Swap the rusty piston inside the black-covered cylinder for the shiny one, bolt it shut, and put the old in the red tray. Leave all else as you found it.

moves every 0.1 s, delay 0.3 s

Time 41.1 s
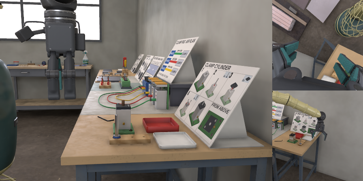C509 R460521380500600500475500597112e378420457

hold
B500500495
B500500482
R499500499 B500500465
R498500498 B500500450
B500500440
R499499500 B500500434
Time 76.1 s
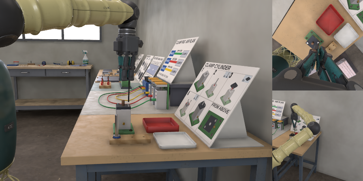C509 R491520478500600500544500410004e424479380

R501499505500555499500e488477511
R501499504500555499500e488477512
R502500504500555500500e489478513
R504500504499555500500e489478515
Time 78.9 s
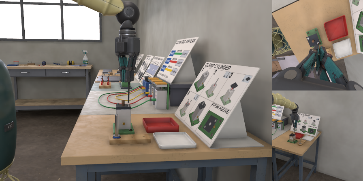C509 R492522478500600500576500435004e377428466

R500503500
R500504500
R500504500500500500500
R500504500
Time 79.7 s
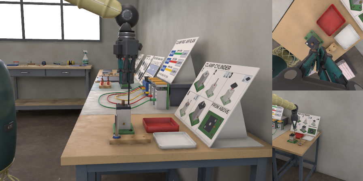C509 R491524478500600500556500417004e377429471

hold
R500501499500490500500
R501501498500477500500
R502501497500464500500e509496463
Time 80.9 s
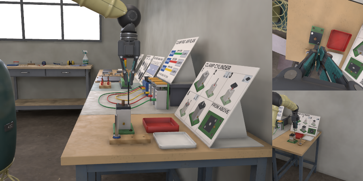C509 R494524477500600499593500538005e387430436

R502502505502441501500e524521459
R501502506501441501500e523522462
R500502506500441501500e523523466
R499502506500441501500e522524469
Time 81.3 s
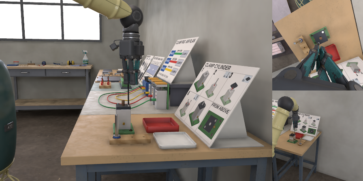C509 R496524478501600500540500592004e396437417

R497502505501441501500e521524471
R496502505501441501500e520525473
R496502504501441501500e519525475
R495502503501441501500e518526476
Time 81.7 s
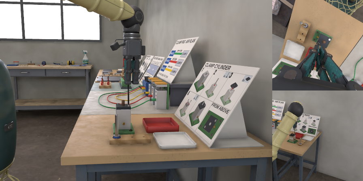C509 R496524481501600500445501583004e405447404

R495502502501441501500e517525477
R494502500501442501500e515525478
R495502499501443501500e514525479
R495502498501444501500e514526481
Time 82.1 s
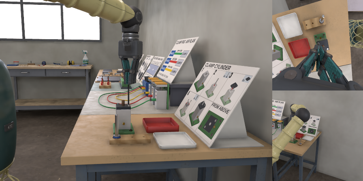C509 R494524482500600499401500511004e412457395

R496502498501444501500e513525482
R496502497501444501500e512525483
R497502496501443501500e512525484
R498502495501444502500e512525486
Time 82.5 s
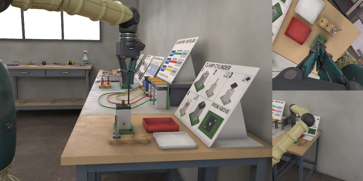C509 R492524482501600499419500441004e418467387

R499502495501446502500e512524489
R500502495500448502500e511523490
R501502496500451501500e511521493
R501502497500459501500e509517495
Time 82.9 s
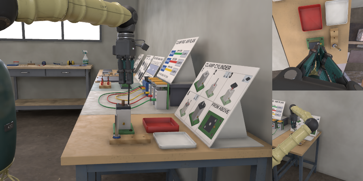C509 R491523480501600500490500401004e422477381

R501502498500470501500
R501501499500483501500
R500498500500496501500
R499493500500502500500
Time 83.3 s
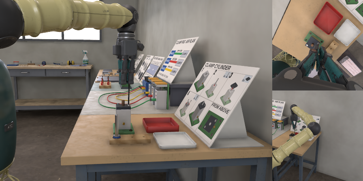C509 R491523478501600500557500418004e426484378

R499488500500502500500
R499489500
hold
hold
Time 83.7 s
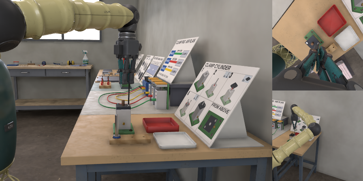C509 R491522478500600500559500419004e425483379

hold
hold
R500499502500511500500
R500499503500523500500e497493503
R499500504499535500500
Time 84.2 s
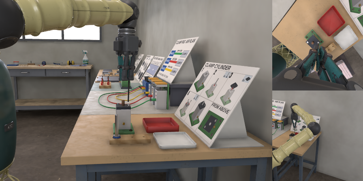C509 R491520478500600500559500419004e425482379

R499500504499545500500e492484506
R500499505500551499500e490482507
R501500505500553499500e489480509
R501500504500553499500e489478511
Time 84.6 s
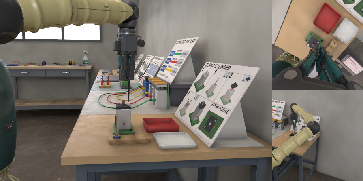C509 R491520479499600500513500401004e423477381

R502499504499554499500e488478512
R502499504499555500500e488478514
R503500503500555500500e488478515
R504500502500556499500
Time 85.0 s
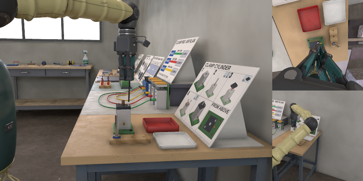C509 R492520481500600500437500422004e418468386

R504499501499557499500e486477517
R504499500499558499500e486478518
R505500499500558499500e485477520
R504500498500558500500e483477521
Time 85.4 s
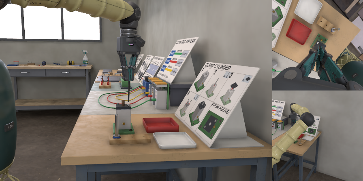C509 R493520482500600500401500485004e412458393

R503499497500558500500e483477523
R503500497499558499500
R502500496499558499500e481478526
R501500496499558500500e482480527
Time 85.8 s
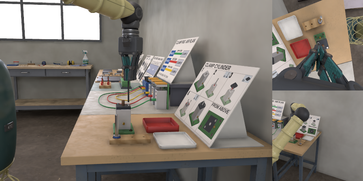C509 R495520481500600500433499574004e406448402

R500500495500558500500e481479530
R499499495500558499500e479479532
R497499496499558499500e478481536
R497500497499558500500e479483539
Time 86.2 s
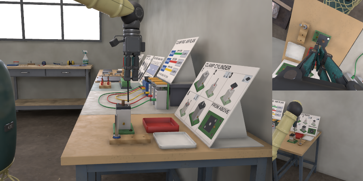C509 R496521479500600500503500600004e398439415

R497500497499558500500
R496500497499558500500
R495500499500557499500e480489546
R495500500500558499500e482493546
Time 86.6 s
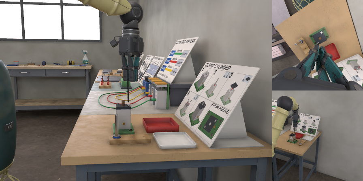C509 R495521478500600500579500562004e389431432

R495500500499558500500e483496550
R495500502499554500500
R496500503499549500500
R497501502500539500500
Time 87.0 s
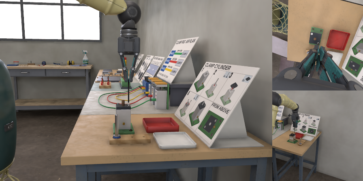C509 R493521477500600500595500468004e381428452

R499501502500528500500
R499501501500516500500e498502513
R499502501500507500500
R500504499
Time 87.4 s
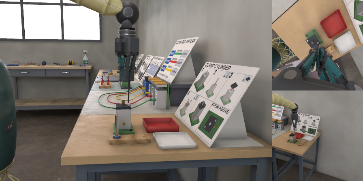C509 R492522478500600500564500423004e377429470

R500504500
R500504501
R500504500
R500503500
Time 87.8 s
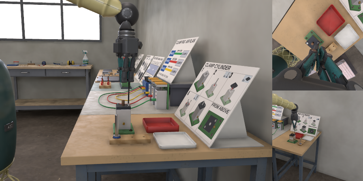C509 R491523478500600500555500417004e377429471

R500502500
hold
hold
R500501500500489500500
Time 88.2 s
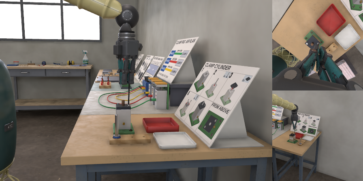C509 R491524478500600500555500417004e377429471

R501501499500477500500
R502501498500464500500e509496464
R504501497500454501500
R505502497501446501500
R505502498501442500500e517503444
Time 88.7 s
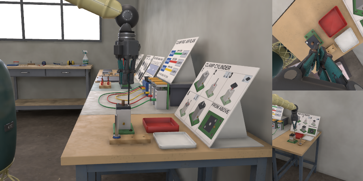C509 R492524478500600500573500432004e379428463

R504502500501441500500e519506444
R505502501501441501500e521510447
R505502502501441501500e522514450
R505502503502441501500e523517452
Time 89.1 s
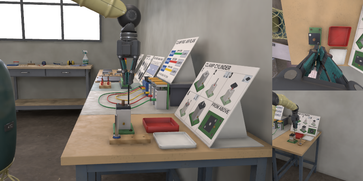C509 R494524477500600499599500517005e385429441

R503502504502441501500e524519455
R502502505501441501500e524520459
R501502506501441501500e523522463
R500502506501441501500e523524466
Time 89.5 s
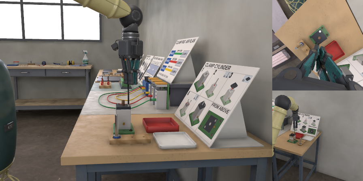C509 R496524478501600499550500587004e394435421

R498502506501441501500e522524469
R497502505501441501500e521524471
R496502505500441501500e520525473
R496502504500441501500e519525475
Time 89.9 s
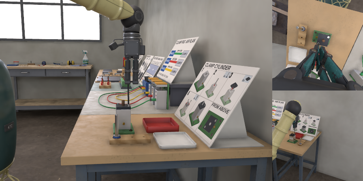C509 R496524480501600500465500593004e403444407

R495502503501441501500e518525476
R495502502501441501500e517525477
R495502500501442501500e515526478
R495502499501443501500e514526479
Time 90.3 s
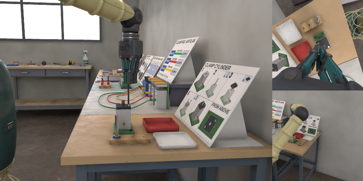C509 R495523482500600499409500542004e411454397

R495502498502444501500e513525480
R496502497502444501500e513525482
R496502497501444501500e513525484
R497502496501444501500e513525485
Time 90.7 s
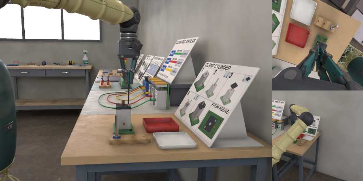C509 R492523482501600499414500449004e416464389

R498502496501444502500e513525487
R499502495500445502500e512524489
R500502495500448501500e511523490
R501502496500451501500e510521492
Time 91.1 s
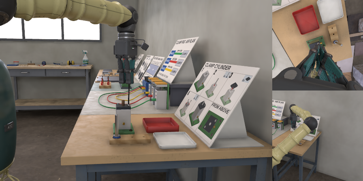C509 R491523480501600500469500405004e421474382

R501502496500459501500e509517495
R501502498500469501500
R501500499500483501500
R500497500500496501500
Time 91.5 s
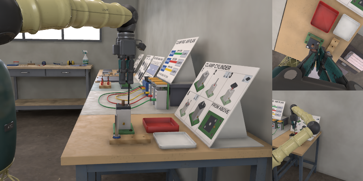C509 R491523478501600500548500412004e425483379

R500493500500502500500
R499488500500502500500
R499490500
hold
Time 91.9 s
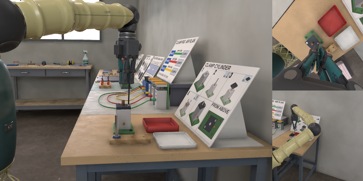C509 R492522478500600500559500419004e426483379

R500499501
hold
hold
hold
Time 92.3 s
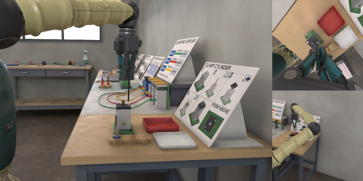C509 R491519478500600500559500419004e425482379

R500500501500511500500
R500499502500523500500e497493503
R499499504499536499500
R499500504499545499500e492483507
R499499505500550500500e491482508
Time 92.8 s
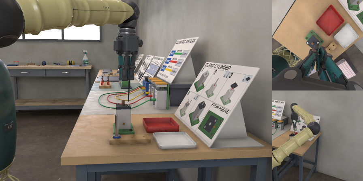C509 R491519478500600500538501408004e424480380

R500500505500552500500e490480509
R502500505500554499500e489479511
R502499504499555499500e488478512
R502499503499555500500e488478514
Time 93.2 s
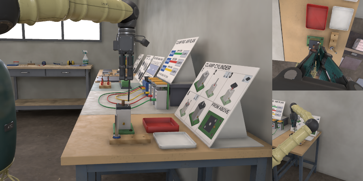C509 R491520480500600500473500404004e421472383

R503500503500555500500
R504500502500556499500e486477515
R504499501499557499500e486477517
R504499500499557499500e485477518
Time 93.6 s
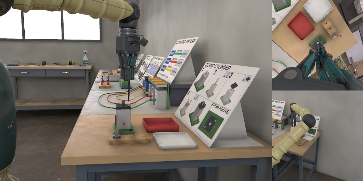C509 R493520482500600500407500464004e415463389

R505500499500558499500e484477520
R504500498500558500500e483477521
R503500497500558500500e483477523
R503500497499558499500
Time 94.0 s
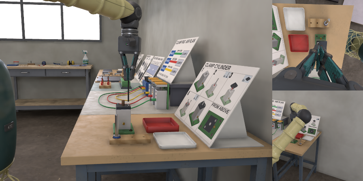C509 R495520481500600500412500548004e409453397

R502500496499558499500e482478526
R500499496499558500500e482480527
R500500495500558500500e480479530
R499500496500558500500e479479533
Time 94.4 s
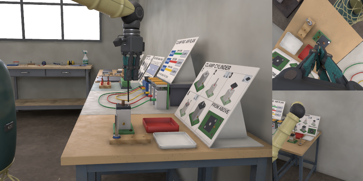C509 R496520480500600500481500598004e401443408

R498499496499558500500e479481536
R497500496499558500500e479483539
R496500497499558499500e479485541
R496500498499558499500e479486544
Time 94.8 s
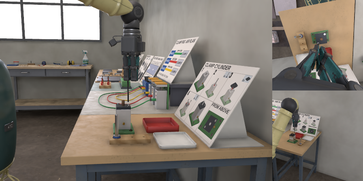C509 R495520478500600500554500584004e393434422

R495500499499558500500e480489548
R495500500500558500500e482492550
R495500501499558500500e483496552
R496500502499554500500e485499550
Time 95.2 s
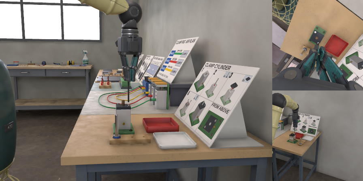C509 R493521477500600500600500501004e384429441

R497500502499549499500e488502546
R498500502499539500500
R498500502500528500500
R499502501500516500500
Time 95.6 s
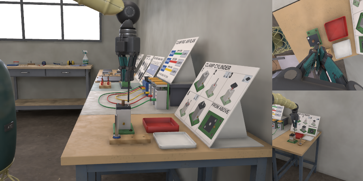C509 R492521478500600500571500430004e378428463

R499503500500506500500
R499504500
R500504500500500500500
R500504500
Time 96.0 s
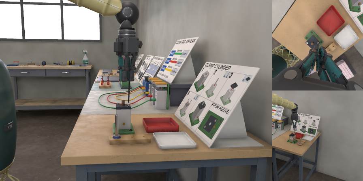C509 R491522478500600500556500417004e377429470

R500504500
R500503500
R500502500
hold
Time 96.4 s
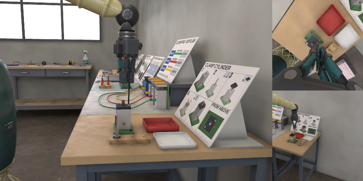C509 R491524478500600500556500417004e377429471

hold
R500501500500490500500
R501501499500477500500
R502501498500464500500
R504501497501454501500e512497453
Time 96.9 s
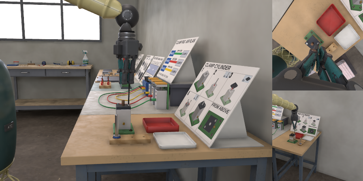C509 R492524478500600500560500420004e378429469

R504502497501447501500e516499445
R505502498501443500500e517503443
R505502500501441500500e519507446
R505502501501441501500e521510449
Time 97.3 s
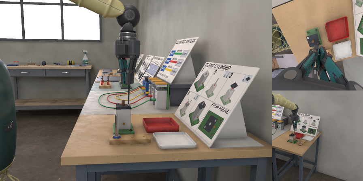C509 R493524477500600499596500473005e382428452

R505502502501441501500e522513450
R504502503501441501500e523516452
R503502504501441501500e523519456
R502502505502441501500e523521459
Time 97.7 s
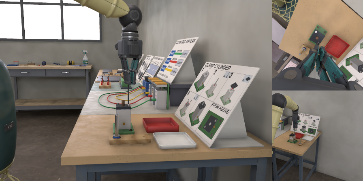C509 R495523477500600499582500557005e390432431

R501502506501441502500e523522463
R500502506501441501500e523523466
R499502506501441501500e522524468
R497502505501441501500e521524471
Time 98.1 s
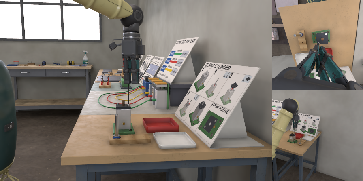C509 R496523479501600499497501600005e399440414

R496502505500441501500e520524473
R495502504500441501500e519525475
R495502503501441501500e518525477
R495502502501441501500e517526477
